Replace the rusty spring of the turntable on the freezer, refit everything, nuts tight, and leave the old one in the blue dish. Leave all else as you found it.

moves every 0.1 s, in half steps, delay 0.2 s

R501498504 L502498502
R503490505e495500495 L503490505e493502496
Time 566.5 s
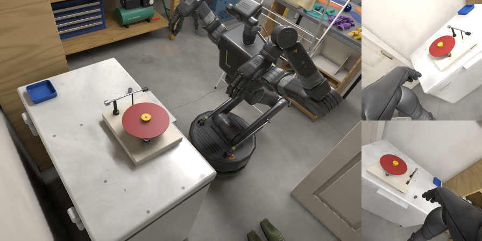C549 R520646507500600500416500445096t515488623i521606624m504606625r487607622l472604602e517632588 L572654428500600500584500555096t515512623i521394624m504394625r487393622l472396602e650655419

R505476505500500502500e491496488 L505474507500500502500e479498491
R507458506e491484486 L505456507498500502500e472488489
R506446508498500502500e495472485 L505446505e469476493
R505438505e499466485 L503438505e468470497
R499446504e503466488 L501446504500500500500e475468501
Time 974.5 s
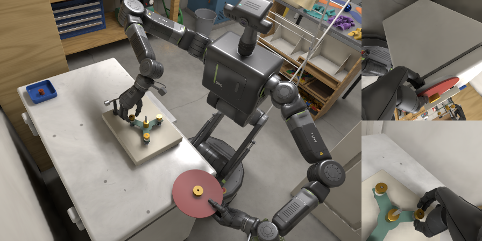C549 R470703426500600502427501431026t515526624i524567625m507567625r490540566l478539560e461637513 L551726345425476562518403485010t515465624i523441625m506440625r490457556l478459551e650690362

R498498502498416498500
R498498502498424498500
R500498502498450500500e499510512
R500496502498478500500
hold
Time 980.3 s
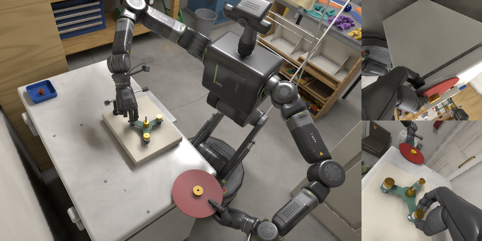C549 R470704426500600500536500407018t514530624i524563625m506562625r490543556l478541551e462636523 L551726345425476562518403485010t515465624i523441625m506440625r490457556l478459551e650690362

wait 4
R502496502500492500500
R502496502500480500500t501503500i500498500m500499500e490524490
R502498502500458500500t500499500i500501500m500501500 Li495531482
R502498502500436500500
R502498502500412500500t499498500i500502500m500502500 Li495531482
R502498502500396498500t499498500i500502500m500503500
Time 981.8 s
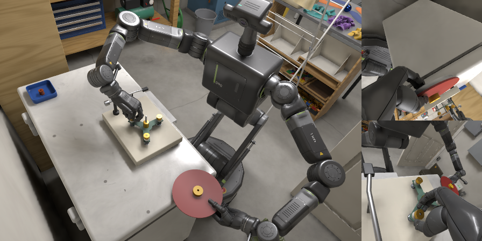C549 R470704426500600500599500484025t515527624i524567625m506566625r490543556l478541551e458646501 L551726345425476562518403485010t515465624i523441625m505440625r490457556l478459551e650690362

R499500504500390502500
R499498504500388502500r500500502l501498503e530480431
R499498504502388502500r500500502e535466444
R499496504502390502500l501499503e537450455
R499496504500390500500r500500502e531452470
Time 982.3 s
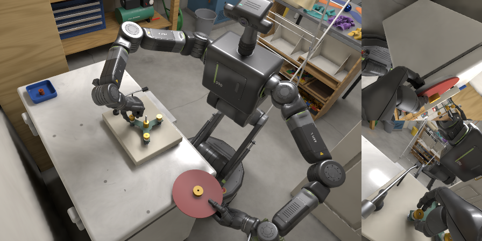C549 R470704426501600500568500573026t515527624i524567625m506568625r490541561l478540555e464645480 L551726345425476562518403485010t515465624i523441625m505440625r490457556l478459551e650690362

R499498504500390500500r500500502l500500502
R499500504500388500500r500500502
R499498504500390500500r500500502
R499498504500390500500l500501501e497474532
R501498504498390500500
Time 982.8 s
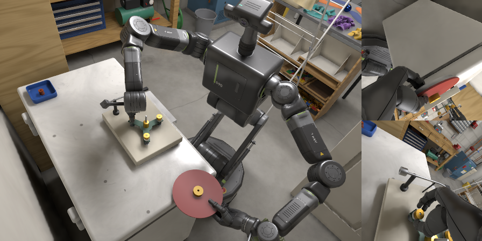C549 R470704426500600501475499597026t515527624i524567625m506568625r490541564l478538559e470635475 L551726345425476562518403485010t515465624i523441625m505440625r490457556l478459551e650690362

R501498504500390498500r500499501
R500498502500392498500l501500500 Lm499525485
R500496502500390500500
R499498504498390500500
R501498504498392500500
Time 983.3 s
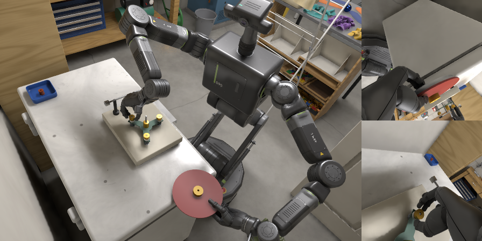C549 R470704426500600501405500532026t515527624i524567625m506568625r490540566l478539560e467631487 L551726345425476562518403485010t515465624i523441625m506440625r490457556l478459551e650690362

R499498504500392500500
R500498502500390500500
R499498504498394498500e494536599
R499498504498400498500
R498496502498410500500
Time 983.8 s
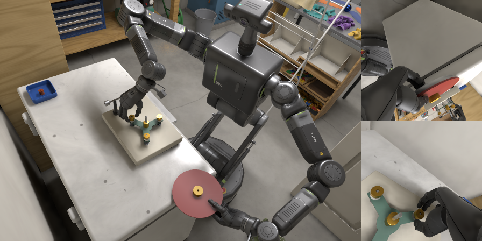C549 R470704426500600501421501439026t515527624i524567625m506568625r490540566l479539560e461637513 L551726346425476562518403485010t515465624i523441625m506440625r490457556l478459551e650690362

R498498502498416498500
R498498502498424498500
R500498502498450500500
hold
hold
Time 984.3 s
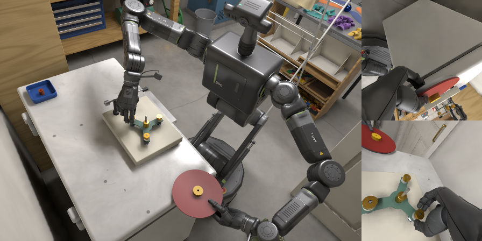C549 R470704426500600501494501400026t515527624i524567625m506568625r490540566l479539560e460645527 L551726346425476562518403485010t515465624i523441625m506440625r490457556l478459551e650690362

hold
hold
R499498504500508500500t500502500i500498500m500497500
R499498504500520500500t500504500i500495500m500495500
R501500504500542500500t500504500i500495500m500495500e504480491
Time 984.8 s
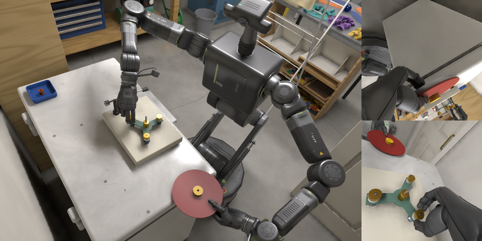C549 R470704426500600500496500400025t515527624i524567625m506567625r490540566l479539560e460645527 L551726346425476562518403485010t515465624i523441625m506440625r490457556l478459551e650690362

R502500502502564500500t500504500i500495500m500495500
R502498502500582502500t500499500i500499500m500499500e493498466 Lt506454472
R502498502500592502500t501504499i499497499m500498499r500500499l500500499e487512450
R500498502498602500500t503509498i499496499m500496498r500500497l500500498
R500498502500606500500t503512497i499494498m500494497l501500497
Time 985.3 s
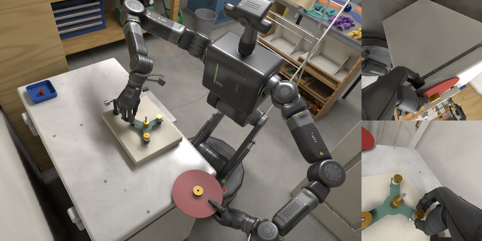C549 R470704426500600501449501414020t514529624i524564626m506563626r490540566l479539560e460642524 L551726345425476562518403485010t515465624i523441625m506440625r490457556l478459551e650690362

R500496502500610502500r500500497e512464386
R502496500502612502500t502512497i499494498m500494498r500500497l501501497e520456384
R500496502500614500500r500500497
R500496502500614500500r500500497l500500498e529478398
R500496502502612500500r500500497l500500498e535474410
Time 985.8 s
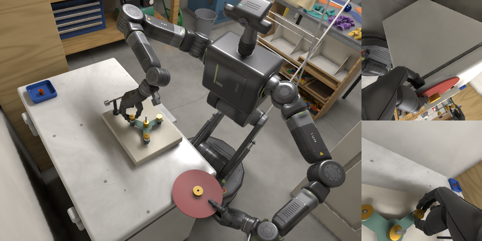C549 R470704426500600500400500492018t514530624i524562625m506562625r490540562l479540556e461637500 L551726345425476562518403485010t515465624i523441625m506440625r490457556l478459551e650690362

R500496502502610500500e539472421
R499496504500610500500r500501498l500501498e538476433
R499496504500612500500e529490447
R499496504500614500500
R499496504498612500500r500501499l500501499
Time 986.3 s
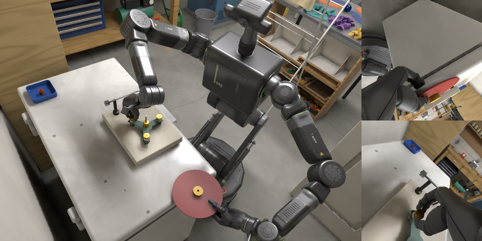C549 R470704426500600501439499579018t514529624i524562625m507562625r490540558l479540553e470631479 L551726345425476562518403485010t515465624i523441625m506440625r490457556l478459551e650690362

R499496504498612500500
R499496504498612500500e493518496
R499496504498612498500t503513497r499501499
R500496502498612498500
R499496504498612500500 Li495531483
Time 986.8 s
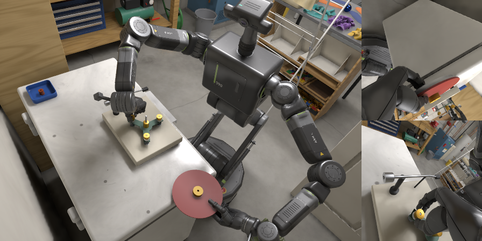C549 R470704426499600501542500591017t514529624i524562625m507562626r490542557l478541552e469636474 L551726345425476562518403485010t515465624i523441625m506440625r490457556l478459551e650690362

R501496504498612500500
R501496504498614500500
R499496504498614500500e470512587
R499496504496614499500t504513496i499496499r500501499l500500499e470520606
R499496504496614499500
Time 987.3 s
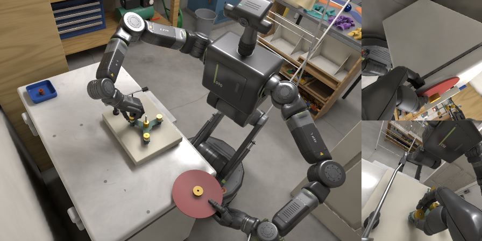C549 R470704426499600502599501515017t514530625i524561625m507562626r490542556l478542551e463638490 L551726345425476562518403485010t515465624i523441625m506440625r490457556l478459551e650690362

R500496502496612499500e490506608
R500496502496612499500e497504602
R500496502496610499500e503504595
R500496502498606500500
R502494502496582499500m499492497
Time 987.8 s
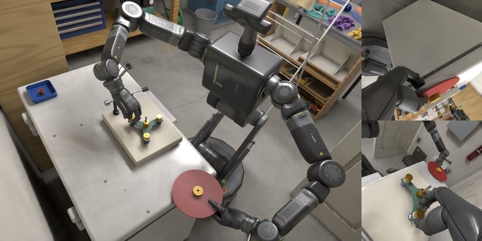C549 R470704426499600502574502432017t515531624i524562625m507563626r490543556l478542551e460640512 L551726346425476562518403485010t515465624i523441625m506440625r490457556l478459551e650690362

R502494502496544499500
hold
hold
Rt502509497i500496499m500493497
Rt501508498i500497499m500494498
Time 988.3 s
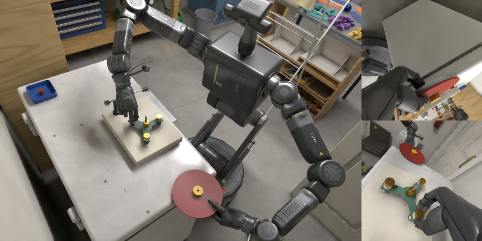C549 R470704426500600501536501407017t516531624i523562625m506563626r490543555l478542551e462636523 L551726345425476562518403485010t515465624i523441625m506440625r490457556l478459551e650690362

hold
R502494502r500500501l501500501
R500492500
hold
hold
R502494502t500510497
Rt500511497i499497499m500494497
Rt500513497i499496499r500501499l500500499
Rt500512497m500493497
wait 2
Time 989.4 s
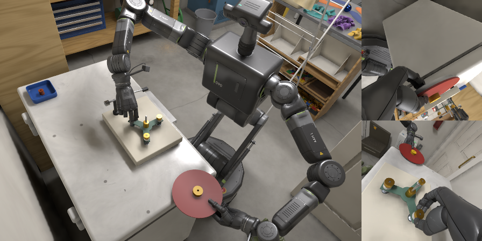C549 R470704426501600500536500407017t516530624i524562625m506562626r490543556l478542551e462636523 L551726346425476562518403485010t515465624i523441625m506440625r490457556l478459551e650690362

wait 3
Lt507454472
hold
hold
Rt499512496
Ri500497499
R502494500500496502500t499506499i500498500m500497499
R502496500500488502500t501500500i499500500m500501500e493518496
R502496502500468500500t500499500i500501500
R499498504500444498500t500499500i500503500m500502500
R500498502500418500500t499499500i500503500m500503500
R500500502500400500500t500497500i500503500m500504500
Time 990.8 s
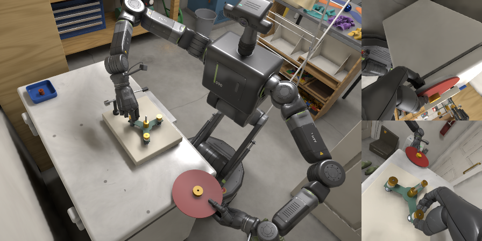C549 R470703426500600500550500413020t516528625i524563626m506563626r490543556l478542551e461639522 L551726346425476562518403485010t515465624i523441625m506440625r490457556l478459551e650690362

R502500502500392500500i500503500
R502498502500390498500t500499500m500502500r500499502l500499501
R502498502500388500500r500498506l501498505
R502498502500388500500t499501500r500499504l500499504e518496395
R501498504500390500500r500498506l501499506
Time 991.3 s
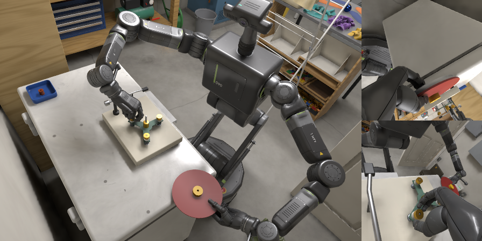C549 R470703426500600500600500495027t516525625i524567626m506568626r490542558l478540552e459647498 L551726345425476562518403485010t515465624i523441625m506440625r490457556l478459551e650690362

R501498504500388500500r500499505
R499500504502390502500l501499504e527494426
R499500504502390502500l500500502e533468436
R499498504500390502500r500500501e539448447
R499496504500388500500e535450465
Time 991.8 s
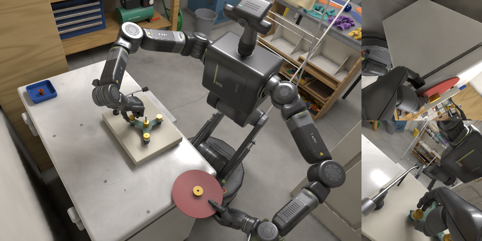C549 R470704426501600500567500575026t515526625i524567626m506568626r490541565l479539559e463646481 L551726345425476562518403485010t515465624i523441625m506440625r490457556l478459551e650690362

R499496504500388500500
R499498506500390500500
R499498504500390500500
R499498504500392500500
R502498502500390500500
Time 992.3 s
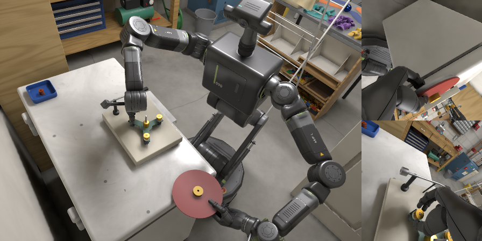C549 R470703426500600501464500593026t515526625i524567626m506568626r490541566l479539559e470635475 L551726345425476562518403485010t515465624i523441625m506440625r490457556l478459551e650690362

R502498502498390500500
R502498502498390500500e484486562
R499498504500390500500
R499498504500390500500
R499498504500390498500e478512596
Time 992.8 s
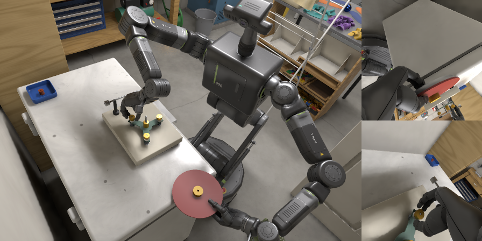C549 R470704426500600500405500531026t515526625i524567626m506568626r490541566l479539559e467632486 L551726345425476562518403485010t515465624i523441625m506440625r490457556l478459551e650690362

R499496504500390498500
R501498504498390500500
R501500504498394500500
R499498504498398500500e496536587
R498498502498404498500
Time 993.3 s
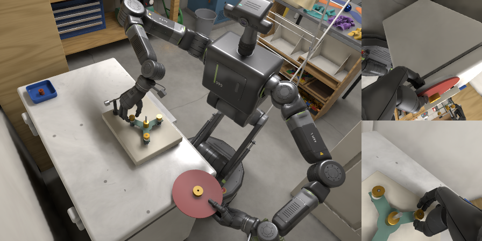C549 R470704426500600501428501431026t515526625i524567626m506568626r490541566l479539559e461638516 L551726346425476562518403485010t515465624i523441625m506440625r490457556l478459551e650690362

R498496502498414498500
R498498502498418500500
R498496502498438500500
R498498502498468500500 Li495530483
hold
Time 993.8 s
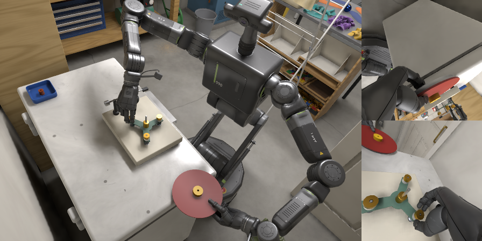C549 R470703426500600500490500401026t515526625i524567626m506568626r490541566l479539559e461644527 L551726346425476562518403485010t515465624i523441625m506440625r490457556l478459551e650690362

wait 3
R501498504
R501500504
R501500504
hold
hold
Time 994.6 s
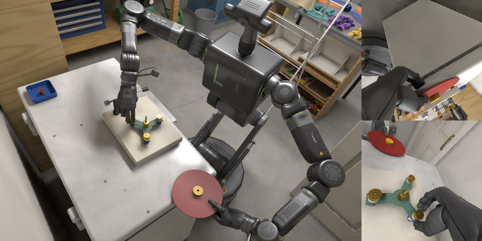C549 R470704426500600500498500400026t515526625i524567626m506568626r490541566l479539559e460646528 L551726346425476562518403485010t515465624i523441625m506440625r490457556l478459551e650690362

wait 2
R502498502500508500500t500506500i500494500m500494500
R502498502500520500500
R502498502502542500500t500506500i500494500m500494500e502482490
R501500504502564500500t500501499i500499499m500494499
R502500502500582502500t502508498i499496499m500496498e495494466
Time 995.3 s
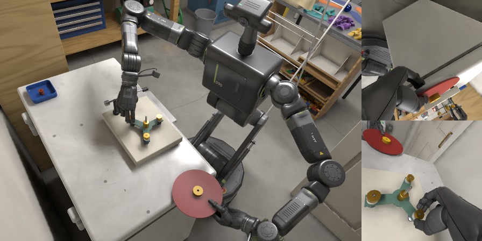C549 R470704426500600500492500400020t515529625i524564626m506564626r490541566l479539559e460645528 L551726346425476562518403485010t515465624i523441625m506440625r490457556l478459551e650690362

R502498502500596502500t503515495i498492497m500493496r500500497l500500498e490502444
R502498502500604500500t503521493i498489497m499490495l501500497
R500498502500608500500r500500497
R500496502500608502500t503519494r500500497l501501497
R500496502500608502500m500492497e519462389
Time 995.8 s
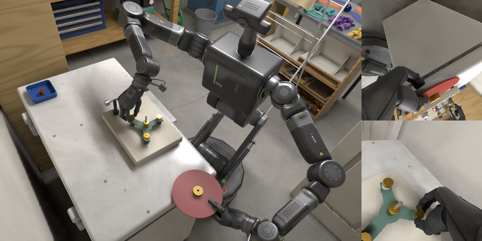C549 R470704426501600501421501439016t514531624i524563626m506562625r490541563l479539557e460641511 L551726345425476562518403485010t515465624i523441625m506440625r490457556l478459551e650690362

R500498502502608500500r500500497l500500498
R500498502502610500500r500500497l500500498e530476396
R500498502502610500500e535474410
R499496504500610500500r500501497l500501498e536476422
R501496504500608500500e537474437
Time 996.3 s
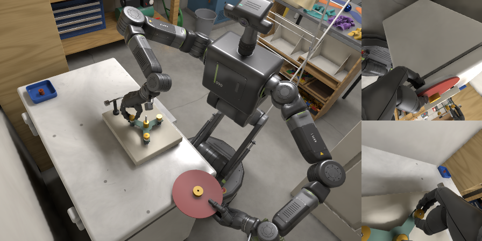C549 R470704426500600500402500520016t514531624i524562626m506561625r490541559l479540554e464635490 L551726345425476562518403485010t515465624i523441625m506440625r490457556l478459551e650690362

R499496504500610500500
R499496504500612500500r499501499l500501499e517510455
R501498504500612498500
R501496504500610498500
R501496504498608498500
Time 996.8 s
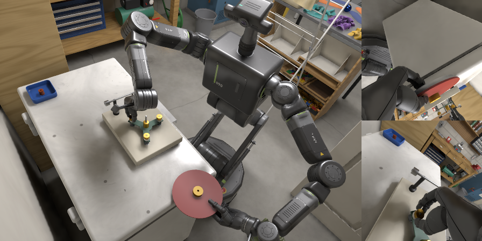C549 R470704426499600500462499593016t514531624i524562626m506561625r490542557l478541552e471632475 L551726345425476562518403485010t515465624i523441625m506440625r490457556l478459551e650690362

R501496504498608500500e486520509
R501496504498610500500
R501496504498610498500
R501496504498610498500
R501496504498610498500t505520494r500501499
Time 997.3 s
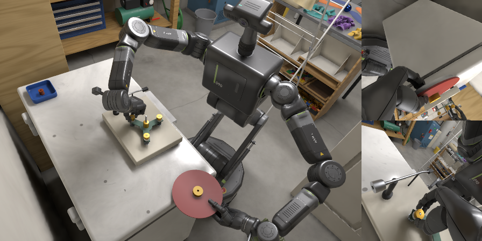C549 R470704426499600501562500578016t514531624i524562626m506561625r490542556l478542551e467638478 L551726345425476562518403485010t515465624i523441625m506440625r490457556l478459551e650690362

R501496504498610500500
R501496504498610500500e474508595
R502496502498610500500e476516603
R502496502496610499500t508520493
R502496502496612499500e493508603
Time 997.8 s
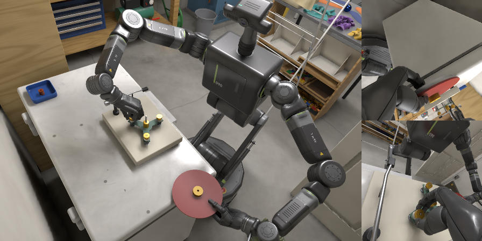C549 R470704426499600502600501493016t512531624i524561625m506562625r490543556l478542551e461640499 L551726345425476562518403485010t515465624i523441625m506440625r490457556l478459551e650690362

R502496502496612499500e499510602
R500496502496608499500t509520494m500490496
R498494500496576499500m499488495
R498496498498534500500
hold
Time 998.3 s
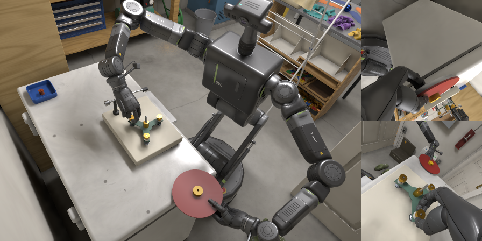C549 R470704427500600501559501419015t514532624i524559625m507565626r490543556l478542551e461640519 L551726346425476562518403485010t515465624i523441625m506440625r490457556l478459551e650690362

hold
R498494500498502500500
hold
hold
hold
hold
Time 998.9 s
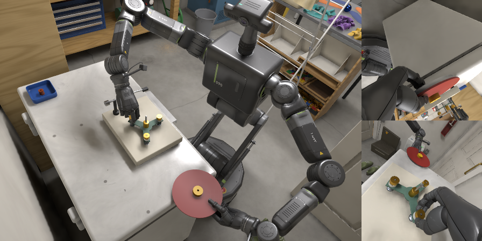C549 R470704427500600501546501411015t514531624i524559625m505563626r490543556l478542551e461638521 L551726346425476562518403485010t515465624i523441625m506440625r490457556l478459551e650690362

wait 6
Rt508519494i498494498
hold
hold
hold
hold
hold
Rt506515496i498495498m500491496
Rt502505499i499498499m500497499
R498496500t500499500i500501500m500501500
Rt500499500i500501500
Rt500499500i500502500m500502500
Rt501498500i500502500m500503500
Rt501495500i500506500m500506500r500499501l500499501
Ri499508500m500504500r500499502l500500503
Rm501502500r500500505l501498505
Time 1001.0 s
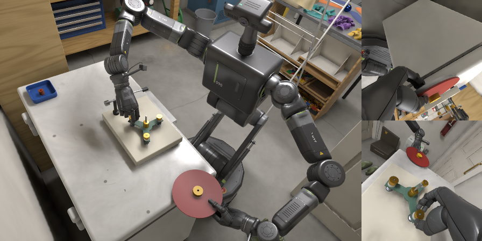C549 R470704426500600500546500411021t514528625i524563625m505566626r490543556l478542551e461638521 L551726346425476562518403485010t515465624i523441625m506440625r490457556l478459551e650690362

Ri500502500r500499504l500499503
R502496502r500499506l501497504
R502482502t501500500i500499500l501499503e498508500
R502470502500496500500r500499505l501499503e497512505
R499468504500480500500r500500502e495512495
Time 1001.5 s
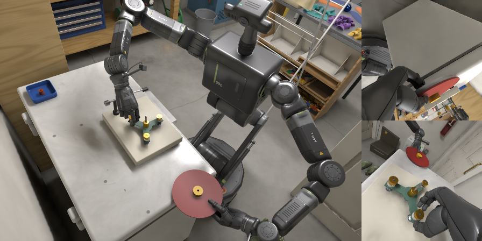C549 R470704426500600500546500411031t514524625i524570625m506570626r490541561l478539556e461638521 L551726345425476562518403485010t515465624i523441625m506440625r490457556l478459551e650690362

R499472504500458500500r500500502l500500501e493512478
R500476502500430500500e491512451
R502474500500410500500
R502470500500398500500
R502468502500394498500
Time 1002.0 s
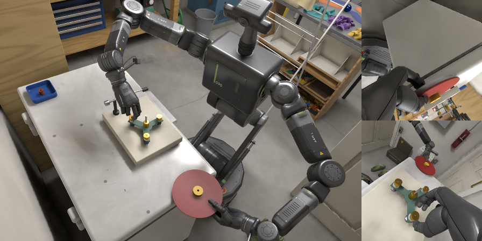C549 R470697426500600500575501434030t515524625i524569625m506570626r490540566l478539559e459642513 L551726346425476562518403485010t515465624i523441625m506440625r490457556l478459551e650690362

R501468504500392498500e511490396
R501468504500392500500e521482400
R503468505500392500500e525486409
R503472507502394500500e531480419
R500470508500396502500e544444432
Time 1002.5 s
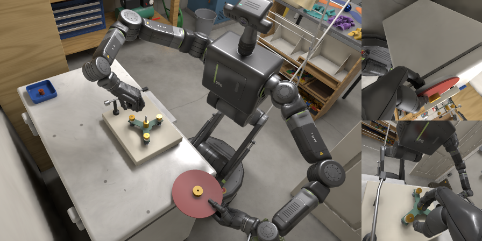C549 R470689426500600500599500513030t515524625i524569625m506570626r490540566l478539559e461640494 L551726345425476562518403485010t515465624i523441625m506440625r490457556l478459551e650690362

R499472512500400502500e562410444
R500468516500400502500e569402460
R502472519502396500500e561422477
R501474521502392500500e537448500
R499474520500392500500e522458521
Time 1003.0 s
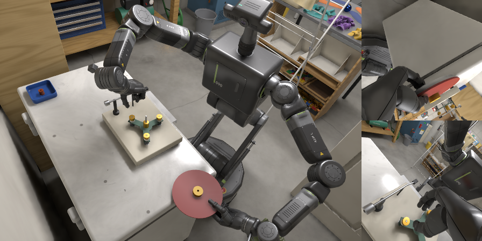C549 R470682428500600500549500587030t515524625i524569625m506570626r490540566l478539559e473624478 L551726345425476562518403485010t515465624i523441625m506440625r490457556l478459551e650690362

R499474522498394500500e514460538
R501478523500394500500e507466551
R501480521500394500500e496478563
R502480519500394498500e487488573
R502482519500392498500e481498584
